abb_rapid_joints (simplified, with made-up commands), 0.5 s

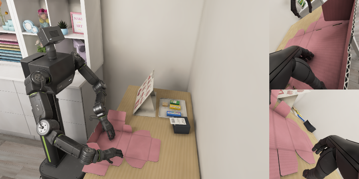R joints 39 34 -21 47 102 -55 -87, 644 -320 70, 37 26 -89, 56 70 44, 51, tips 12 7 104, 17 70 105, 3 71 105, -11 71 102, -23 73 91. L joints 43 6 -74 82 18 -64 40, 488 -106 15, 2 6 -100, -83 55 1, 81, tips 13 10 103, 18 -89 104, 3 -89 105, -10 -90 102, -23 -87 86. Torso joints 771. Base. Camera 945 -1017 979, -24 83 -50, 96 29 3
T_ROB_R: MoveAbsJ [38.7,34.4,-20.8,47.2,102.1,-55.3,-87.2], v10, fine, tool0;
T_ROB_R: g_MoveTo 50.7;
T_ROB_R: Set_thumb [12.4,7.4,104.2];
T_ROB_R: Set_index [17.4,70.4,105.4];
T_ROB_R: Set_middle [3.3,71.0,105.4];
T_ROB_R: Set_ring [-10.6,71.2,101.8];
T_ROB_R: Set_little [-23.3,72.6,91.4];
T_ROB_L: MoveAbsJ [43.0,5.8,-73.9,81.9,17.5,-63.7,39.8], v10, fine, tool0;
T_ROB_L: g_MoveTo 80.6;
T_ROB_L: Set_thumb [12.9,10.3,102.7];
T_ROB_L: Set_index [18.1,-89.2,104.1];
T_ROB_L: Set_middle [3.2,-88.7,105.3];
T_ROB_L: Set_ring [-10.4,-89.9,102.2];
T_ROB_L: Set_little [-23.4,-87.1,86.2];
Set_torso [770.5];
Set_base [0.0,0.0,0.0];

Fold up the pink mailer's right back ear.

T_ROB_R: MoveAbsJ [40.3,32.7,-20.7,42.5,102.1,-55.6,-90.4], v40, fine, tool0;
T_ROB_R: g_MoveTo 50.9;
T_ROB_R: Set_thumb [12.4,7.7,104.2];
T_ROB_R: Set_index [17.5,71.2,105.6];
T_ROB_R: Set_ring [-10.5,70.5,102.4];
T_ROB_R: Set_little [-23.3,72.8,91.3];
T_ROB_L: MoveAbsJ [42.4,5.8,-74.9,81.9,14.7,-63.1,40.7], v10, fine, tool0;
T_ROB_L: g_MoveTo 80.1;
T_ROB_L: Set_thumb [13.1,9.9,103.4];
T_ROB_L: Set_index [18.1,-89.4,104.7];
T_ROB_L: Set_middle [5.2,-91.8,106.3];
T_ROB_L: Set_ring [-10.3,-89.9,101.7];
T_ROB_L: Set_little [-23.6,-88.2,85.3];
Set_base [-0.1,0.0,0.0];
